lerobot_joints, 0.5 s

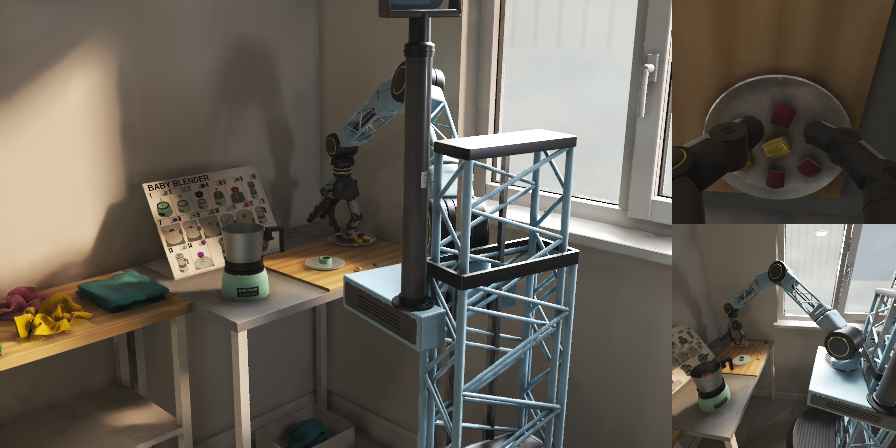R joints 26 51 23 77 -22 57 -14, 843 -174 67, 0 -1 -100, 96 26 0, 31, tips 0 -29 176, 30 125 157, 0 26 178, -30 125 156. Torso joints 441. Base. Camera -1301 1128 776, 83 -49 -27, -51 -86 0
{"j1.pos": 25.9, "j2.pos": 50.8, "j3.pos": 22.9, "j4.pos": 77.1, "j5.pos": -21.7, "j6.pos": 56.5, "j7.pos": -13.9, "grip.pos": 21, "thumb_x.pos": 0.0, "thumb_y.pos": -28.5, "thumb_z.pos": 175.8, "index_x.pos": 30.3, "index_y.pos": 124.6, "index_z.pos": 157.1, "middle_x.pos": 0.0, "middle_y.pos": 26.1, "middle_z.pos": 178.3, "ring_x.pos": -30.3, "ring_y.pos": 125.2, "ring_z.pos": 156.4, "t1.pos": 441.0, "forward.pos": 0.0, "left.pos": 0.0, "turn_left.pos": 0.0}

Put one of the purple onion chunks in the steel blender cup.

{"j1.pos": 25.5, "j2.pos": 52.6, "j3.pos": 22.2, "j4.pos": 77.4, "j5.pos": -22.1, "j6.pos": 54.3, "j7.pos": -13.6, "grip.pos": 21, "thumb_x.pos": 0.0, "thumb_y.pos": -28.7, "thumb_z.pos": 175.9, "index_x.pos": 30.3, "index_y.pos": 124.3, "index_z.pos": 157.0, "middle_x.pos": 0.0, "middle_y.pos": 26.0, "middle_z.pos": 178.4, "ring_x.pos": -30.3, "ring_y.pos": 125.7, "ring_z.pos": 156.1, "t1.pos": 441.0, "forward.pos": 0.0, "left.pos": 0.0, "turn_left.pos": 0.0}
